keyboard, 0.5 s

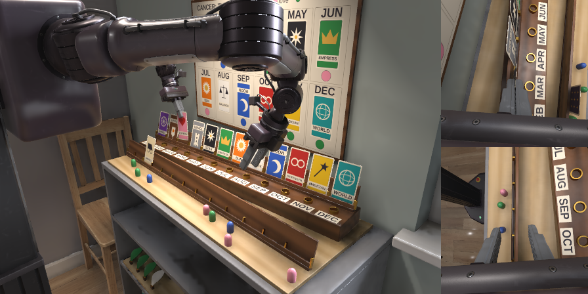R 71 353 798, -41 89 19, 69 17 70, 40. L -171 349 1304, 32 84 -43, -71 -9 -70, 0. Base. Camera 1428, -1 36 93, 100 2 0

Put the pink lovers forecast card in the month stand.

L> d4 f18 s11 i5 e1 j5
